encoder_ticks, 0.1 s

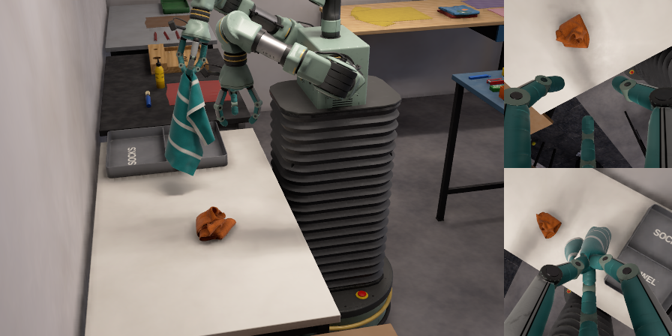R joints 121 -5 -85 64 -104 100 -46, 520 162 400, 29 29 -91, 2 -95 -30, 2, tips 0 -6 148, 9 6 148, -8 7 148. L joints 135 63 -108 91 -128 147 -122, 422 436 350, 0 -1 -100, -3 -100 1, 68, tips 0 42 146, 36 -21 147, -36 -21 147. Torso joints 321. Base. Camera 652 1897 977, -16 -87 -47, -98 19 -2
3428,1996,1078,2781,861,3184,1524,2,0,-6,148,9,6,148,-8,7,148,3589,2768,819,3081,588,3716,659,68,0,42,146,36,-21,147,-36,-21,147,321,0,0,2048

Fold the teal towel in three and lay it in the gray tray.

3398,1899,1097,2671,834,3090,1557,31,0,21,131,-22,-13,122,22,-13,122,3651,2803,713,2987,541,3711,505,68,0,42,146,36,-21,146,-36,-21,146,321,0,0,2048
